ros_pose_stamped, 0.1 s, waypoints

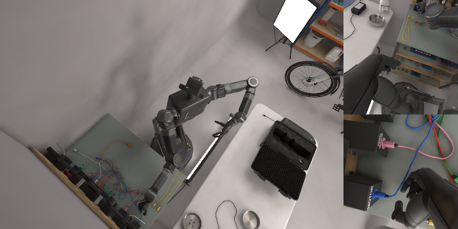R 476 -652 61, 72 -32 -62, -69 -17 -71, 10, tips 18 29 106, 18 65 108, 6 43 74, -10 40 67, -21 39 59. L 237 134 258, -63 -41 -66, -71 65 27, 96, tips 15 12 123, 21 -106 124, 4 -106 125, -13 -107 122, -28 -104 102. Base. Camera 539 -696 1720, -35 35 -87, 53 84 13
right_pose: {position: {x: 0.4760, y: -0.6522, z: 0.0606}, orientation: {x: -0.646, y: 0.627, z: -0.409, w: 0.150}}
right_gripper: {position: 0.0098}
right_thumb: {thumb_x: 0.0177, thumb_y: 0.0293, thumb_z: 0.1063}
right_index: {index_x: 0.0178, index_y: 0.0649, index_z: 0.1084}
right_middle: {middle_x: 0.0063, middle_y: 0.0433, middle_z: 0.0740}
right_ring: {ring_x: -0.0103, ring_y: 0.0403, ring_z: 0.0667}
right_little: {little_x: -0.0212, little_y: 0.0395, little_z: 0.0593}
left_pose: {position: {x: 0.2371, y: 0.1336, z: 0.2575}, orientation: {x: 0.415, y: -0.812, z: 0.044, w: 0.409}}
left_gripper: {position: 0.0960}
left_thumb: {thumb_x: 0.0150, thumb_y: 0.0120, thumb_z: 0.1231}
left_index: {index_x: 0.0211, index_y: -0.1057, index_z: 0.1242}
left_middle: {middle_x: 0.0040, middle_y: -0.1062, middle_z: 0.1253}
left_ring: {ring_x: -0.0125, ring_y: -0.1069, ring_z: 0.1215}
left_little: {little_x: -0.0281, little_y: -0.1044, little_z: 0.1022}
base: {forward: 0.0000, left: 0.0000, turn_left: 0.000}

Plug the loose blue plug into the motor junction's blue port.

right_pose: {position: {x: 0.4719, y: -0.6232, z: 0.0822}, orientation: {x: -0.647, y: 0.625, z: -0.410, w: 0.148}}
right_gripper: {position: 0.0102}
right_thumb: {thumb_x: 0.0174, thumb_y: 0.0285, thumb_z: 0.1068}
right_index: {index_x: 0.0175, index_y: 0.0644, index_z: 0.1078}
right_middle: {middle_x: 0.0063, middle_y: 0.0434, middle_z: 0.0741}
right_ring: {ring_x: -0.0103, ring_y: 0.0403, ring_z: 0.0664}
right_little: {little_x: -0.0209, little_y: 0.0395, little_z: 0.0595}
left_pose: {position: {x: 0.2369, y: 0.1337, z: 0.2575}, orientation: {x: 0.415, y: -0.814, z: 0.042, w: 0.405}}
